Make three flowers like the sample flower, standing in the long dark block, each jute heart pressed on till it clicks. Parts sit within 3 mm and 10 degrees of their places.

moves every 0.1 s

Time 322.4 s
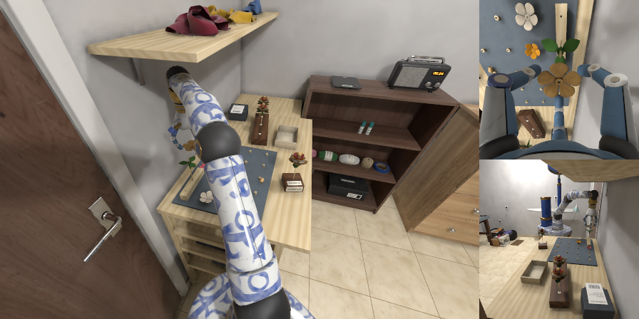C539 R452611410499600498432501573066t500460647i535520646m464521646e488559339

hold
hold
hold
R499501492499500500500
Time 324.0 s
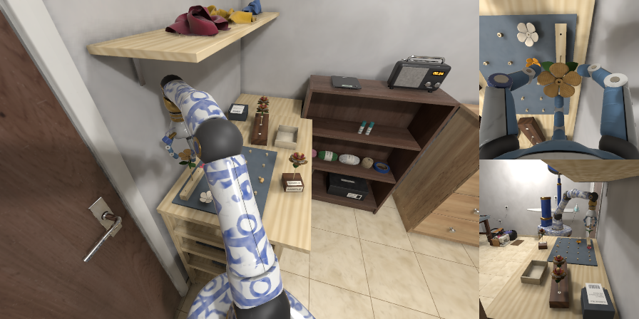C539 R449616402500600495432503573066t500460647i535520646m464521646e489554333

R499506499
R499507499
R499509499
R500510499
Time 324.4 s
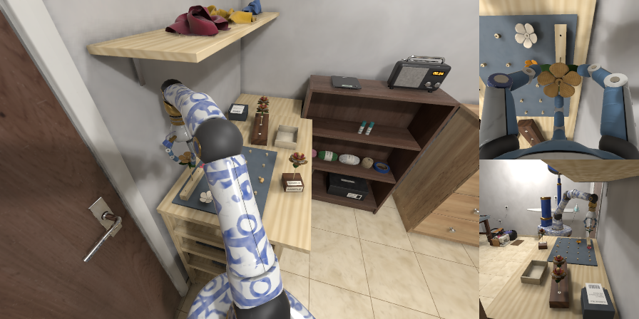C539 R448619401500600495432504573066t500460647i535520646m464521646e489553333

R500509499
R500505500
hold
R500500500
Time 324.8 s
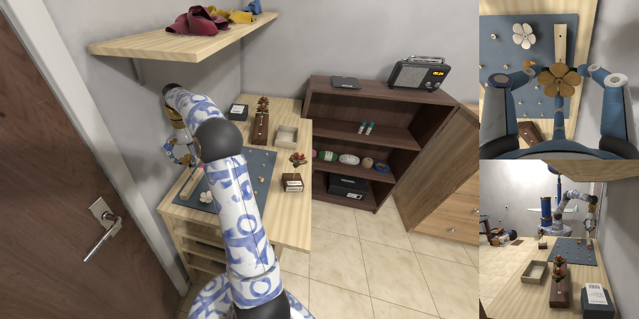C539 R448622401500600495432503573066t500460647i535520646m464521646e489554333

hold
Rm501500500
R500499500
R500498500t500499500i501500500m499500500
R500497500t500498500i501501500m499501500
R500496500t500497500i502501500m498501500
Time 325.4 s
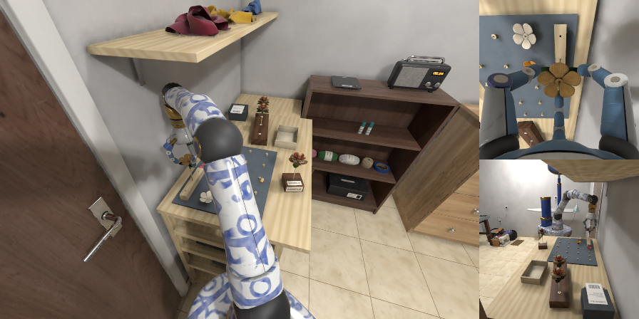C539 R448621401500600495432503573067t500459647i536521646m464521646e489553333

R500494500t500496500i503502500m497502500
R500490499500499500500
R504483495
R509480489500498500500
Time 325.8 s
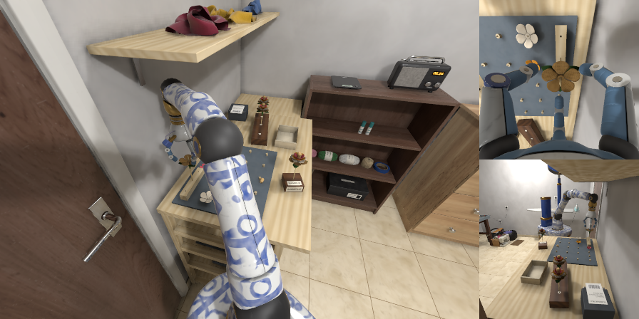C539 R449617400500600495431503573074t500455647i538522646m461522646e490552332

R520490478501496500500
R529505467502495501500
R531521464502494501500
R527534469502493500500i501500500
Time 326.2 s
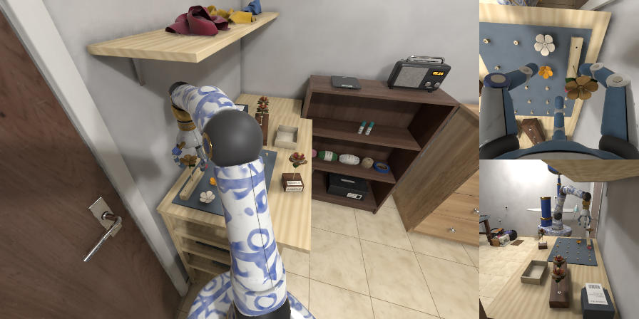C539 R459618389499600498426500568074t500455647i539522646m461523646e498542318

R520545478502493500500
R514548483502494500500
R509542489501496500500
R504532495501497500500
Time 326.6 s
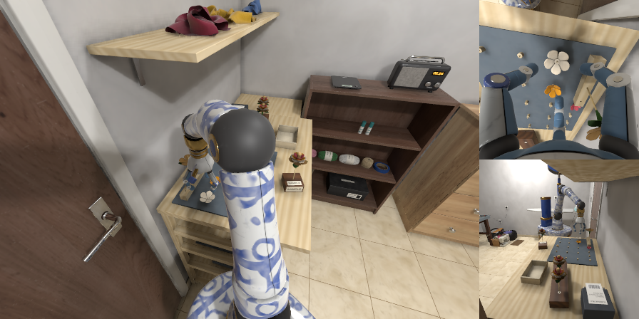C539 R466637381498600501421498561074t500455647i539522646m461523646e500539314

R501520499500498500500
R500510499500499500500
R500504500
hold
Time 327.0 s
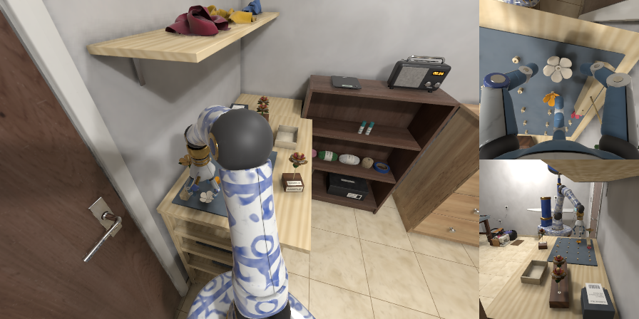C539 R466643380498600501420498559074t500455647i539522646m461523646e500540316

hold
hold
R499512500501498501500t500503500i498499500m502499500
R499523500501496502500t500505499i495497499m505497499
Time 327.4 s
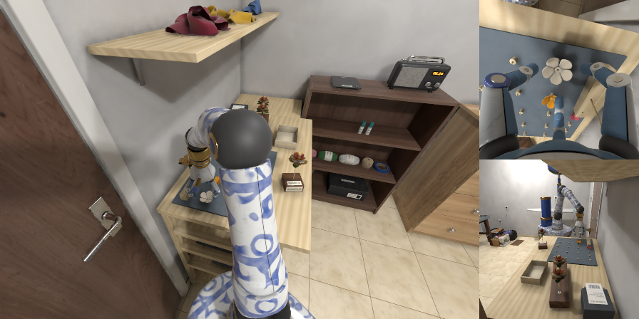C539 R466645381498600502419497559074t500455647i539522646m461523646e500540316

R499522501t500502500i498499500m502499500
R499515500t500505499i494497499m506496499
R500508500t500499501i501501501m499500501
R500504500
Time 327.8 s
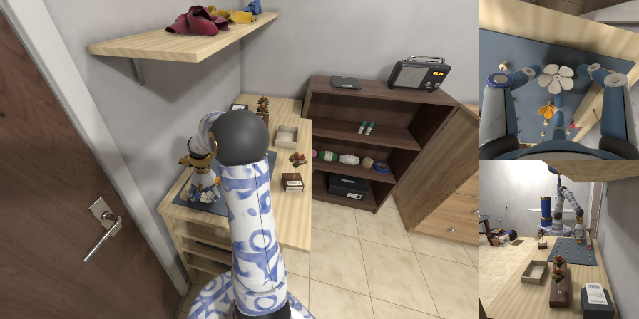C539 R466652381497600502418496557064t500460646i534520646m466520646e499542320

hold
Rt500499500
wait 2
Rt500506500i495497500m505497500
hold
Rt500506500m505497500
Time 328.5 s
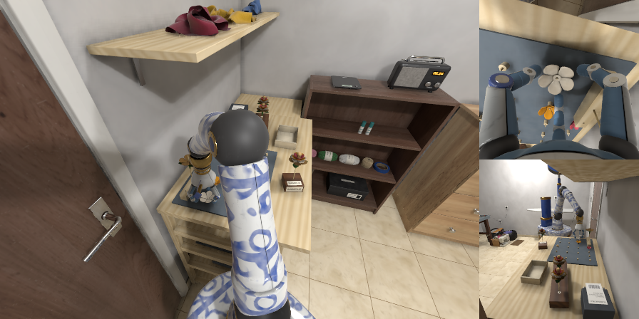C539 R466652381497600502418496557064t500460647i535520647m465520647e499542320

Rt500506500i495497500m505497500
Rt500502499i498499499m502499499
Rt500502499i498499499m502499499
hold
hold
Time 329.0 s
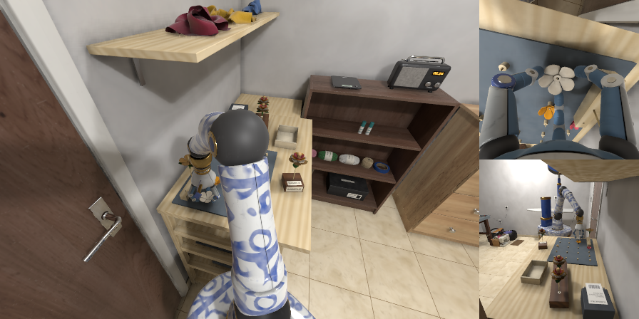C539 R466652381497600502418496557055t500465646i531518646m469518647e499542320

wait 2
R500499500
R500498500
R500496500
R500493500
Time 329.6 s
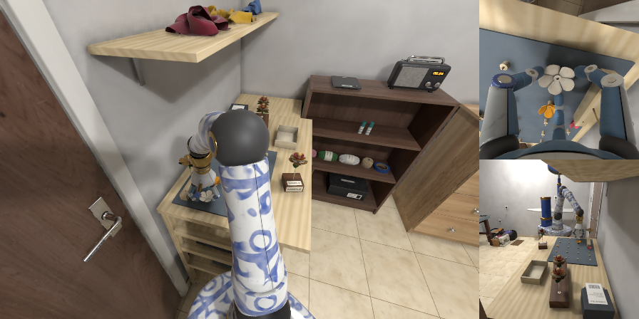C539 R466651381497600502418496557055t500465646i531518646m469518646e499542319

R500488500
R500481501
R500473502
R499467503
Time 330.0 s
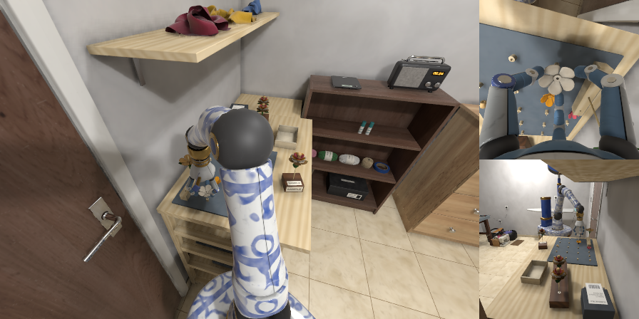C539 R466642381496600502418496557055t500465646i531518646m469518646e500540316

R496460507
R493453511
R490451518
R486454525500501500500
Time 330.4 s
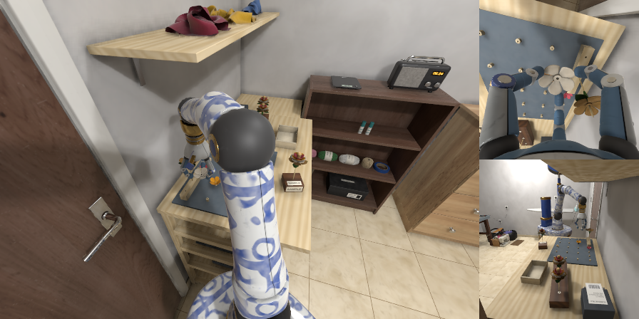C539 R462622387496600502418496557055t500465646i531518646m469518646e500539314

R482461533
R478468540
R477478541
R478489539
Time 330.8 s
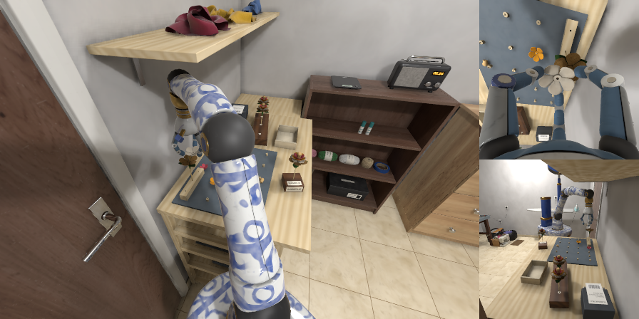C539 R453610403497600502418496557055t500465646i531518646m469518646e494547327

R483497531
R490502520
R495503510
R497502505
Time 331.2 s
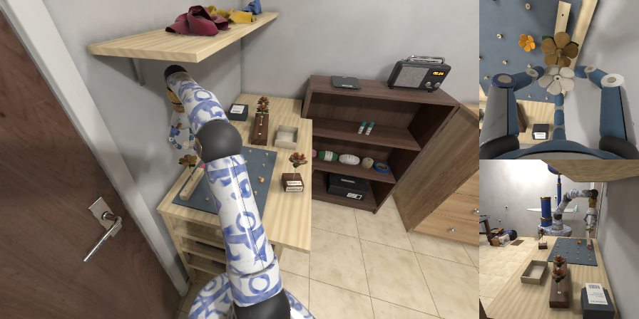C539 R450610410497600502418496557055t500465646i531518646m469518646e489557337

hold
hold
R500500500
hold
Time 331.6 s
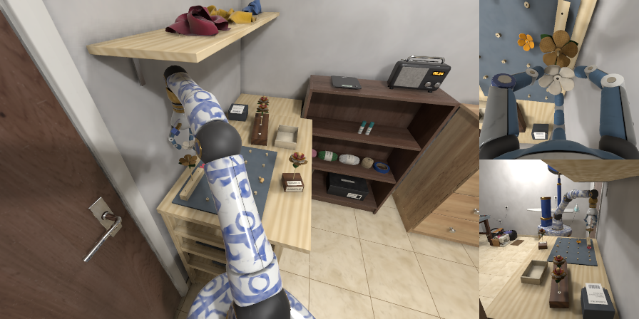C539 R449610411496600502418496557055t500465646i531518646m469518646e488557337

hold
R499501493499499500500
R498502487498499500500
R498502484497499500500
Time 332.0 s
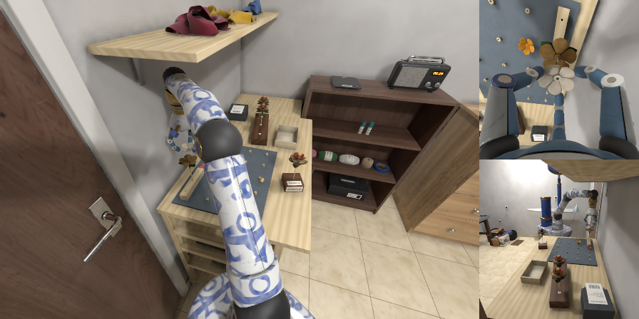C539 R449611408496600501418497556055t500465646i531518646m469518646e489556336

R498503486497499500500
R499504490
R499504493
R499504496
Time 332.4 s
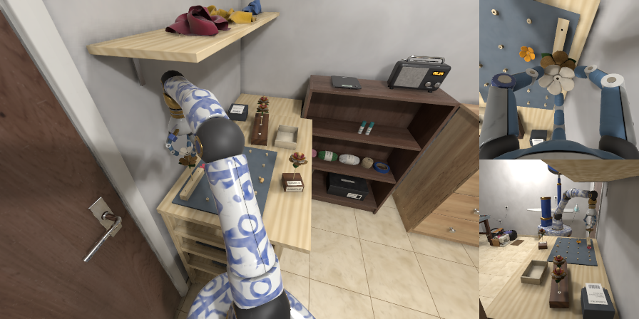C539 R448613404496600499417498556055t500465646i531518646m469518646e490553333

R500504498
R500505500
R500505500
R500504500
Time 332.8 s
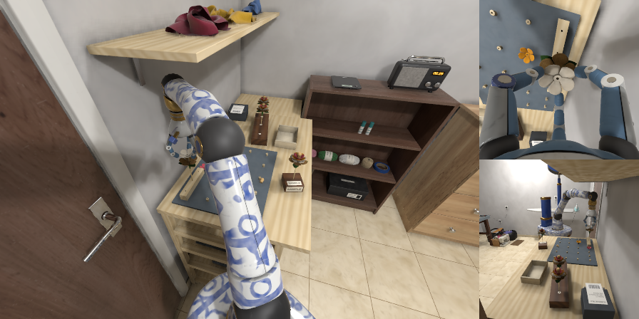C539 R448615403496600498417498556055t500465646i531518646m469518646e490553333

R500503500
R500505499e504500502
R499507499
R500509499
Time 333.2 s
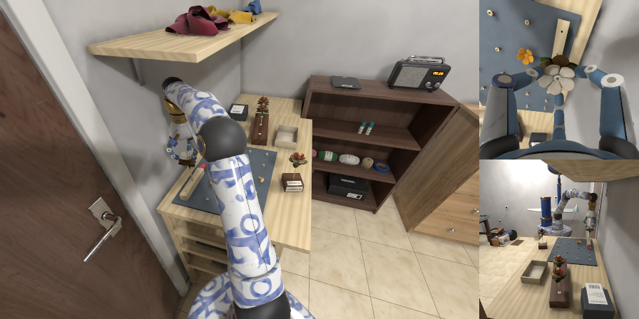C539 R448617403496600498417498556055t500465646i531518646m469518646e491553333

R499509499
R500506499
hold
hold
hold
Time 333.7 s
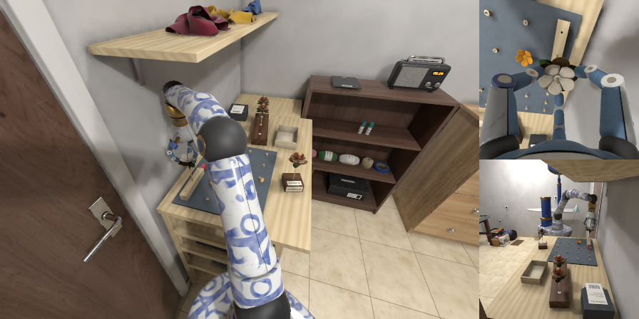C539 R448620403496600498417498556055t500465646i531518646m469518646e491553333

R500499500t500501500i499500500m501499500
R500498500t500501500i499500500m501500500
R500497500t500499500i501500500m499501500
R500496500t500498500i502501500m498501500
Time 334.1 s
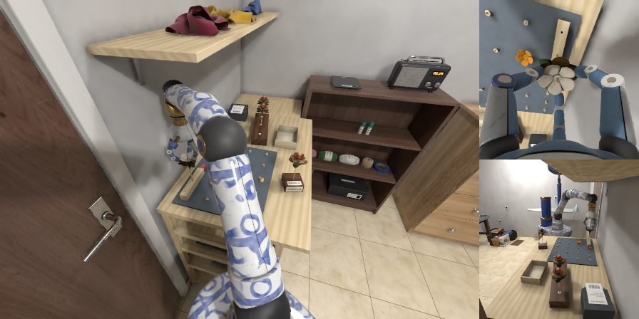C539 R448619403496600498417498556056t500464647i531518646m469519647e491553333

R500494500t500497500i503501500m497501500
R501489500t500496500i503502500m497501500
R509476499m498501500
R519465499
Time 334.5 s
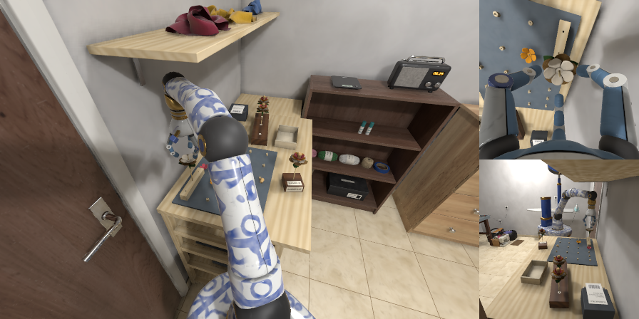C539 R450611403496600499417498556063t500460647i534520646m466520647e492552332

R531465498501500500500
R540476498
R541502498501501499500
R535528500
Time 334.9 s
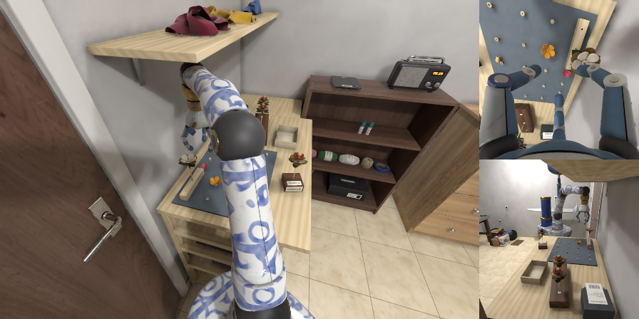C539 R466607402497600500418497556064t500460647i534520646m466520647e499546327

R524545500
R515552500501500500500
R509554500501501500500
R505553500501501500500
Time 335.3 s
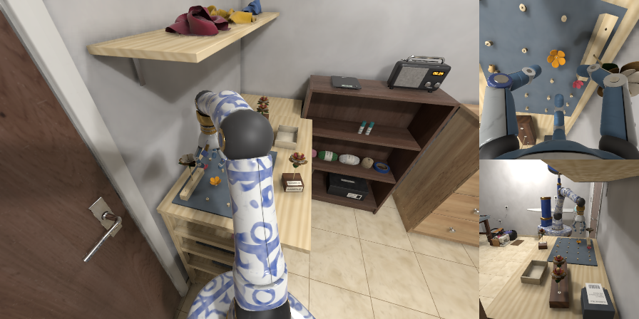C539 R472626402497600501418497557064t500460647i534520646m466520647e502546326

R502544500
R501533499
R500520499
R500510500
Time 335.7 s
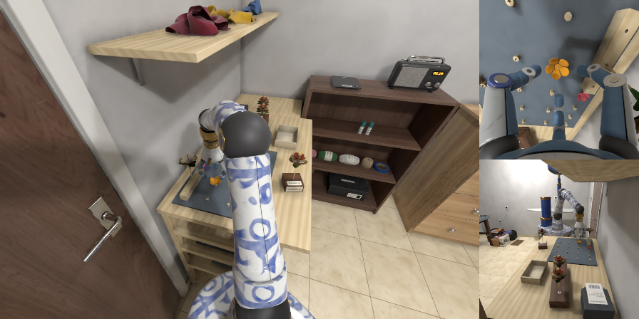C539 R473641402497600502418496557064t500460647i534520646m466520647e502548329

hold
hold
R500500501
hold
R500501500t500502500i498499500m501499500
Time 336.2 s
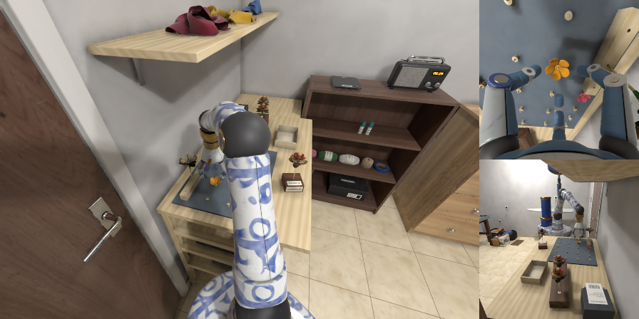C539 R473642402497600502418496557064t500460647i534520646m466520647e502548330

R500505500501500500500t500504499i495497499m505497499
R500511500502500501500t500502500i499499500m501499500
R500516500502499502500t500504499i495497499m506497499
R500517500501499502500t500499501i501501501m499501501
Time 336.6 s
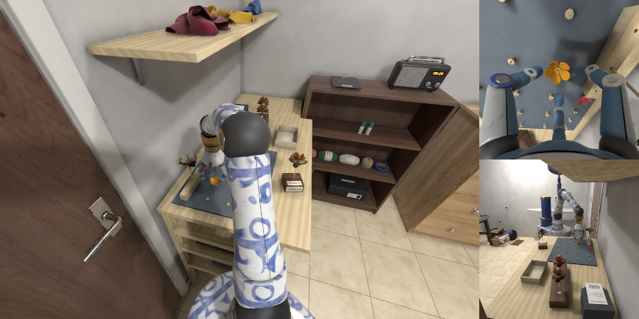C539 R473646402496600503418495557058t500463646i532518646m468518646e502549330

R499515501
R499511501
R500507500m499501500
R500504500i501500500
